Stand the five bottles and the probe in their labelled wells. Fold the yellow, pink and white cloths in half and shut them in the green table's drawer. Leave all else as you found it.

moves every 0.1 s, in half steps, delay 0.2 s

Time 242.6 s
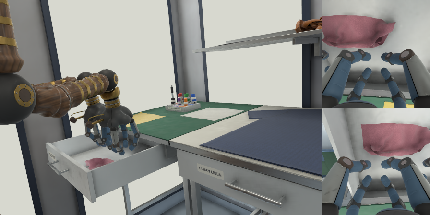C510 R451579481508598516506484598043t500469679i531500679m500531679r469500679e420507369 L426579510517598506402516508043t500531679i532500679m500469679r469500679e317507469

R490522493507500493500 L497522486507500493500
R493512496506500497500 L497514492504500496500
R497504497
hold
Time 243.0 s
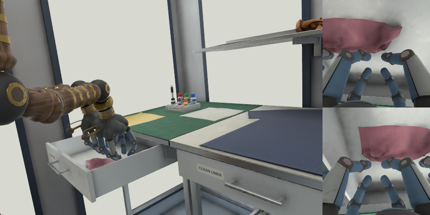C510 R450584480514597521505478597043t500469679i531500679m500531679r469500679e420506364 L425584507522597510403521508043t500531679i532500679m500469679r469500679e312505467

R499500499
hold
R500502500 L499502499
R504516501 L502516504
R510532504 L506532511
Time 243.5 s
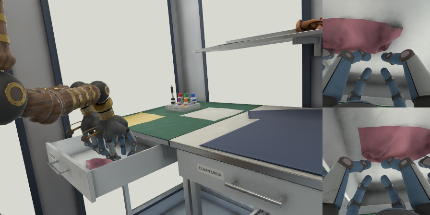C510 R450585480514597521506478597043t500469679i531500679m500531679r469500679e420506363 L426585507523597510403522509043t500531679i532500679m500469679r469500679e312505467

R513538507 L509540514
R513536507 L508536512
R507526504 L503526506
R500516500 L501516501
